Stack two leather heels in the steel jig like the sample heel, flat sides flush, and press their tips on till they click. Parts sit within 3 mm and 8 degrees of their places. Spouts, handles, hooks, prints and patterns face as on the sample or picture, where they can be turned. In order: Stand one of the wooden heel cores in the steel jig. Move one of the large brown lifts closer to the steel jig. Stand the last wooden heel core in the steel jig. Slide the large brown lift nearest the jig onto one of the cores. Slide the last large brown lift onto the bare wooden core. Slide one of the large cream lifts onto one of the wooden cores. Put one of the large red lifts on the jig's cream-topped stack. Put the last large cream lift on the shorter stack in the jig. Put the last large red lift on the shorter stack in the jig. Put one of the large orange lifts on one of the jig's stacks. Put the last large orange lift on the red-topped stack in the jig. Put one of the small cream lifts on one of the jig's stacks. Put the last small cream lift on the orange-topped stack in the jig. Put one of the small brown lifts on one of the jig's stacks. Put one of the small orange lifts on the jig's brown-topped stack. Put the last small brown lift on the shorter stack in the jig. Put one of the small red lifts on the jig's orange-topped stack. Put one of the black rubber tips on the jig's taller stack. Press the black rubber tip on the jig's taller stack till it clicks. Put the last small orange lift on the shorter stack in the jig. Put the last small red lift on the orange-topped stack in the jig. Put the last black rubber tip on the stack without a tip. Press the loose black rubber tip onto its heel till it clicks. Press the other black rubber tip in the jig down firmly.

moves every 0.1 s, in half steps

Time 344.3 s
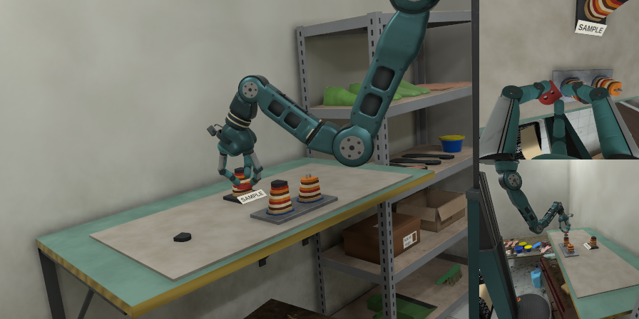C511 R500565545512593535597482514026t500475653i513507649m479512653e560545506

R609478568501540497500
R610486569499540498500
R610492569500540500500
R610498569502540499500
R608504566501538497500
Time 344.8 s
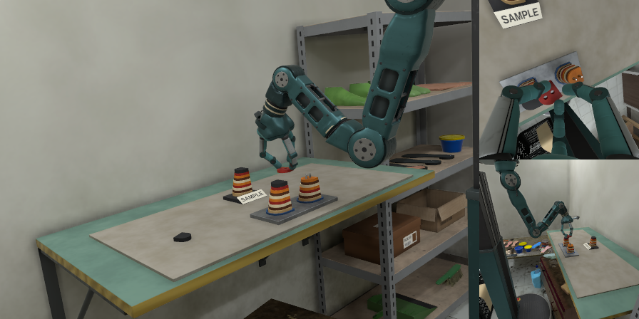C511 R529562563524593528596482479026t500475653i513507649m479512653e571547510

R593510557501532497500
R576514547501526497500
R547516532502518499500
R525516517502510499500
R509510505
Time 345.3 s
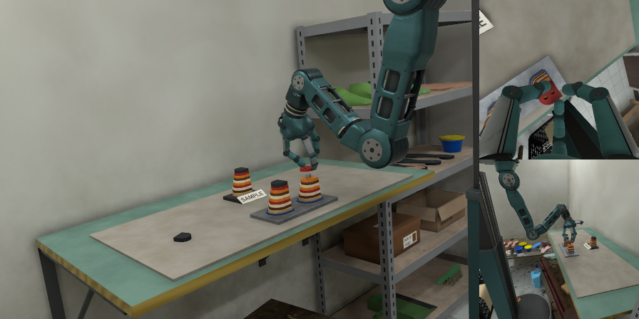C511 R544566572529593524591482462026t500475653i513507649m479512653e578549511

hold
hold
R500500500
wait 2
R502504499
R504506498503502501500
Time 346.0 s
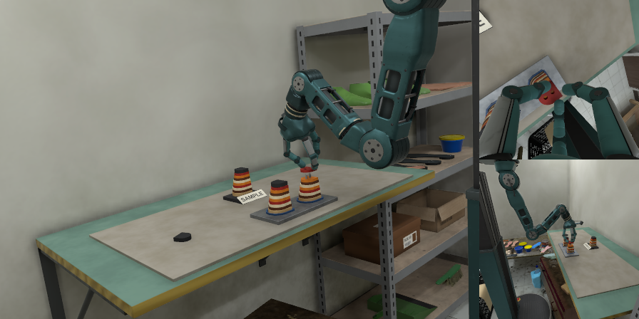C511 R544567572529593524591482462026t500475653i513507649m479512653e578549511

R502510499
R499512498
R499516498
R500516500
R500516500
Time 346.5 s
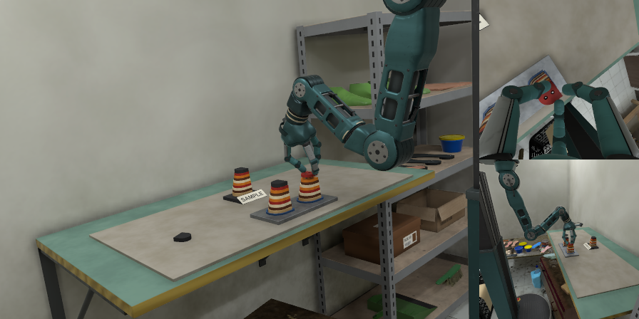C511 R544570571529592525590482461026t500475653i513507649m479512653e580550508

R500514500
R500508500
hold
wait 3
Rt500505498i502501501m507496497
R500500500t500498499i509505502m500500499
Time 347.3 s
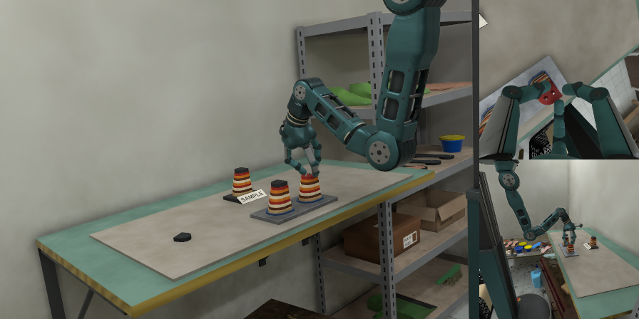C511 R544571571529592525590483461026t500475653i513507649m479512653e581550508

R500498500t500490500i517510503m492505500
R500494500t500488500i518510502m489507500
R495480498500496500500t500489500
R483468492500490500500t500495500
R454464476500472500500
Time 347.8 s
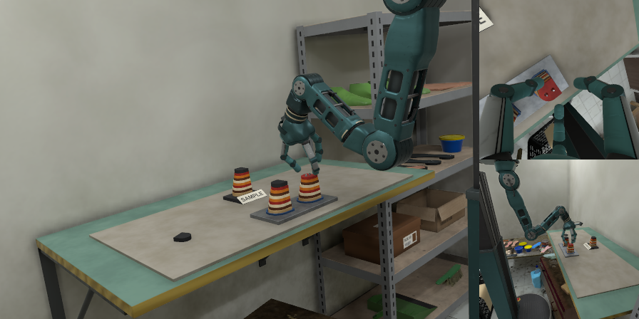C511 R543568571528592526592482464057t500462652i532518652m468518652e579549509

R426466461500454500500
R408478451499442498500
R402490447499438498500
R399502446498438501500
R400508448498438501500
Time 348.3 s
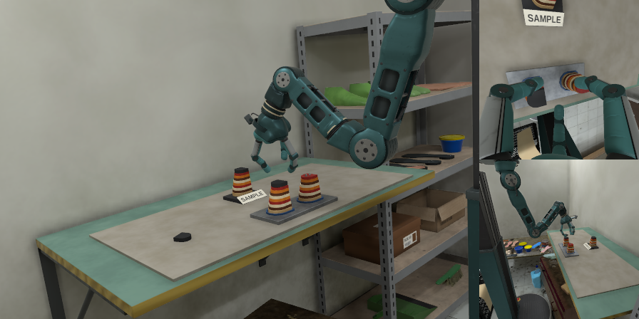C511 R519563558513592537597481513059t500462652i533519652m467519652e571548509

R403512449498438501500
R401516450498438501500
R401520450498438501500
R401520450498438501500
R401524450498438501500
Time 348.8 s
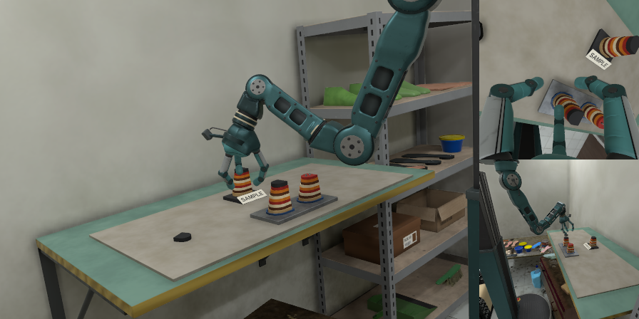C511 R492567545492592537574481564059t500462652i533519652m467519652e561544509

R404526451498438501500
R405528453498438501500
R405532453500438500500
R405536455500440500500
R408538456498444501500
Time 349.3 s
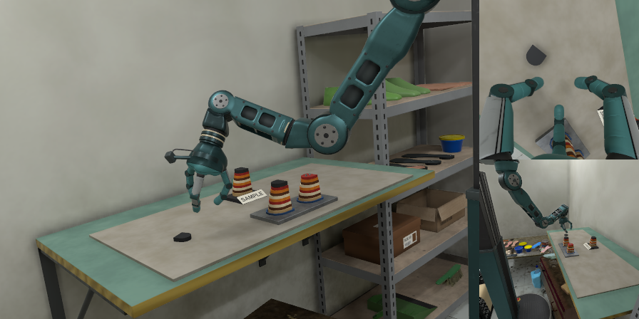C511 R466576532474593527528480594059t500462652i533519652m467519652e546536511

R422538463498452501500
R442538473500462500500
R466530482500476500500
R486522493499490503500
R497512499499496503500
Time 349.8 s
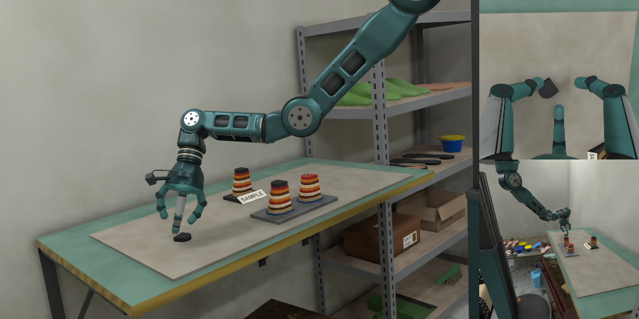C511 R452584524467593518499481598059t500462652i533519652m467519652e534526512

hold
hold
R500500500
hold
hold
hold
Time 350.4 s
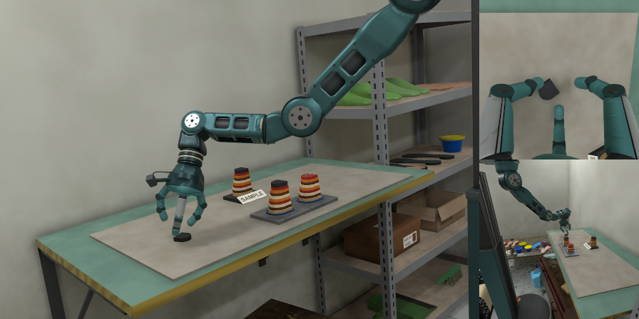C511 R452585524467593517499481598059t500462652i533519652m467519652e534526512

R500514500500502500500t500501500
R498528501t500504499i496498499m505497499
R498528501t500502500i499499500m502499500
R498520501i499499500m502499500
R500514500t500504499i495497499m505497499
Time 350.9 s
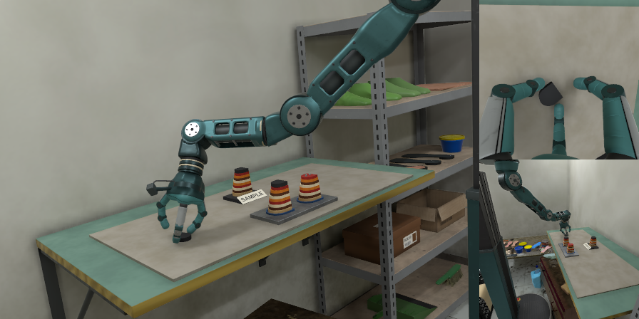C511 R452590524467593518500481598054t500464652i531518652m470517652e533525512

R502508499t500501500i500500501m501500500
Rt500504499i496498499m505497499
R501504502t500499501i501501501m498501501
hold
hold
Rt500498501
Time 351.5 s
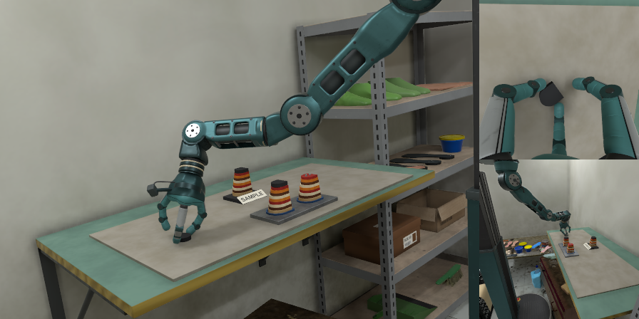C511 R452591524466593517500482598050t500467652i529517652m472516652e533525512

Rm498501500
Rt500498501m497502500
hold
R500504500t500501501i498499500m501499501
Rt500507500i493496500m507496500
R500502500t500511500i490494500m510494500
Rt500504499i496498499m504498499
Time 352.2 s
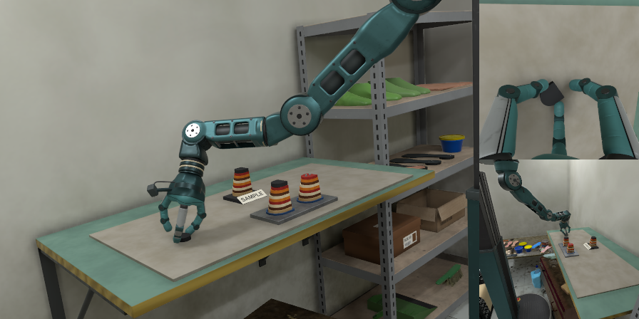C511 R452591524467593517500482598039t500472653i523513653m475514653e533525512

R499502503t500503498i497498498m503498498
hold
R501500502t500505499i497498499m506497498
R501484502m505497499
R505464502500504500500
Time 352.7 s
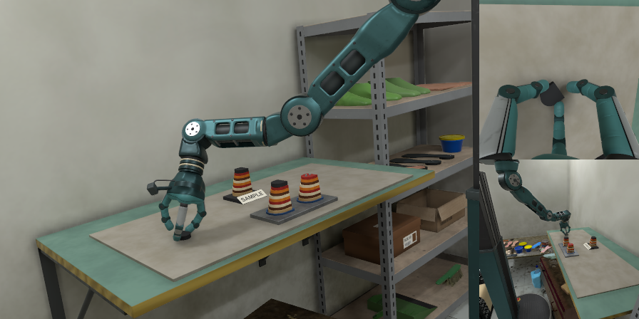C511 R452589525467593518500481598036t500472652i520511651m475514652e534525512

R523440512500516500500
R547426523500530500500
R573430535500544500500
R589442543499554498500
R598456548499560498500
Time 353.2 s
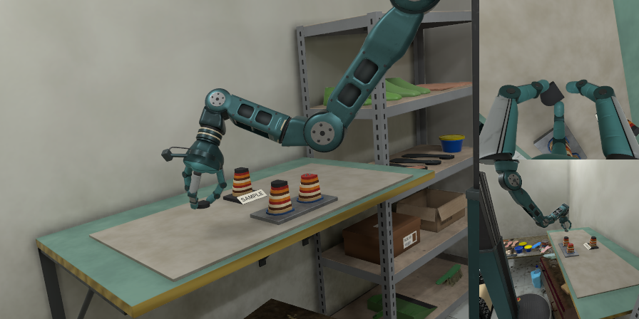C511 R469572533475593528534482592036t500472652i519511651m475514652e546536511

R599468550502562499500
R600476552502564499500
R602480553499566498500
R602486553499566498500
R602490553502566499500
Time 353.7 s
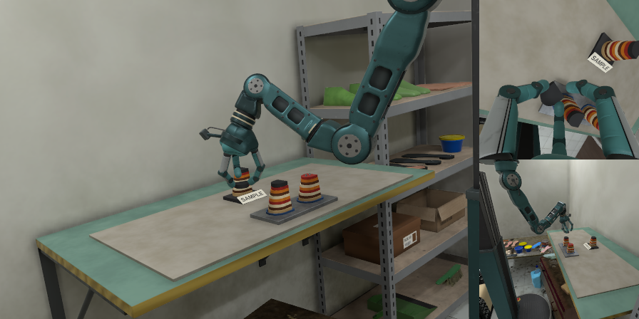C511 R496566547495593536580482558036t500472652i519511651m475514652e561544510

R601492554502564499500
R601494556501564497500
R603496555499564498500
R603500555500564500500
R601502554502564499500
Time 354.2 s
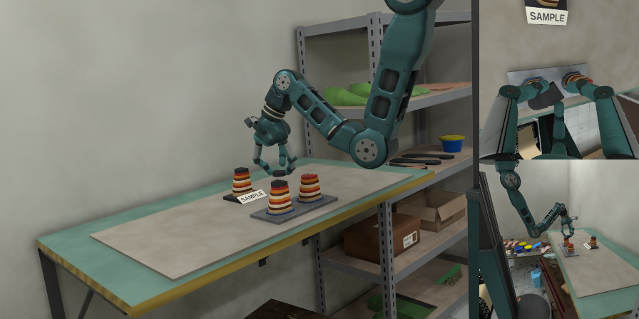C511 R524565561516593533598482503036t500472652i519511651m475514652e572548510

R598504553501562497500
R587506547501554497500
R570508539501546497500
R547508527502530499500
R527506516502518499500
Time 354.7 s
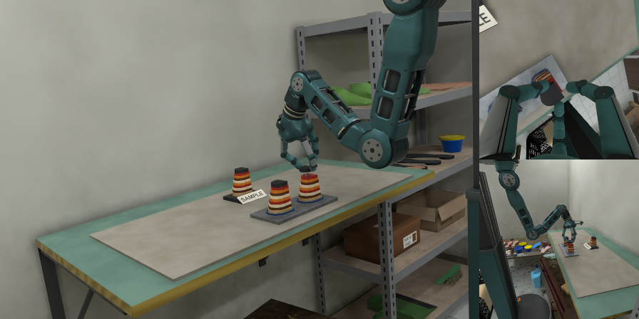C511 R543567571528593524591482464036t500472652i519511651m475514652e578549511

R511504506
Rm506498498
Rm506498498
R500500500m506498498
Rm506498498
Rm506498499
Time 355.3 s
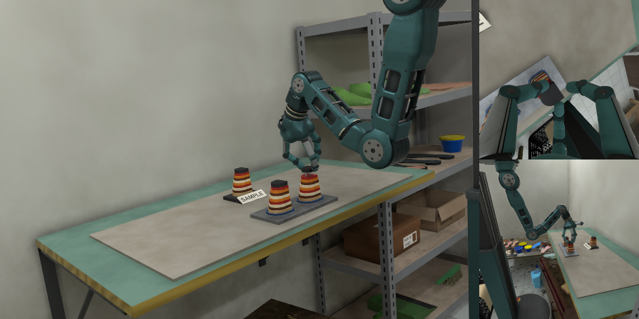C511 R544567572529593524591481462036t500472653i519511651m475514652e578549511

Rm506498499
Rm506498498
Rm506498498
R500502500498498501500m506498498
R500506500496498502500m506499498
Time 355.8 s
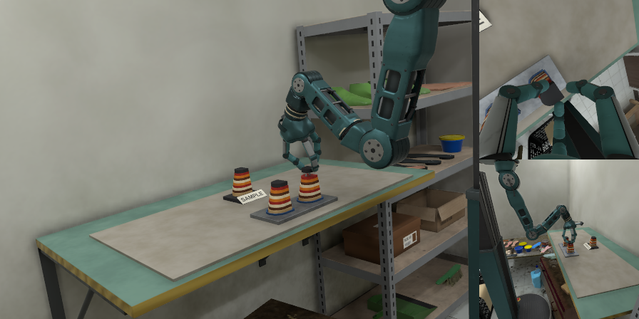C511 R544568572529593523591481463036t500472653i519511651m475514653e578549511

R500508500m506499498
R500510500m506499498
R500512500m506499498
R500512500m506499498
R500508500m506499498
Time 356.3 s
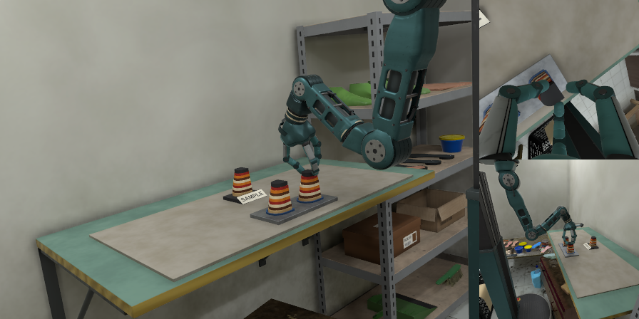C511 R544570572528593522591481463036t500472652i519511651m475515652e579549510

Rm506499498
Rm506499498
Rm506499499
Rm506499499
Rm506499499
Rm507499498
Rm507499498
Rt500503499m505499499
R500500500t500501500m502500500
R500498500t500499500m499500500
R500498500t500499500i501501500m499501500
